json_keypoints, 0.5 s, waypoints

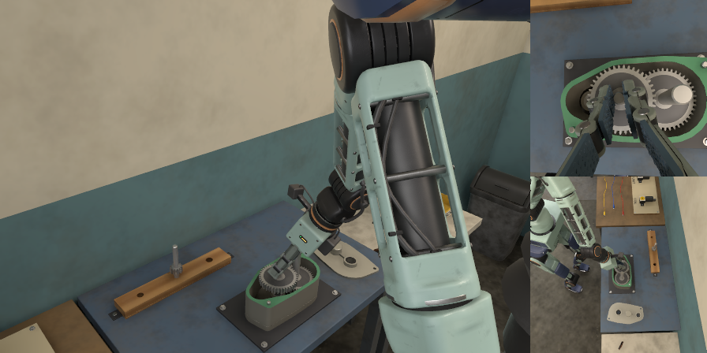R 512 -92 110, 42 23 -88, 48 -88 0, 13. Camera -119 293 717, 78 -42 -47, -45 -89 4
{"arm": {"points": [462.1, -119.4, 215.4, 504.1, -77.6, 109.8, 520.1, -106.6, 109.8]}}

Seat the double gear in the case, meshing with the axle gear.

{"arm": {"points": [460.8, -119.6, 205.7, 506.1, -83.4, 100.1, 516.0, -101.3, 100.2]}}
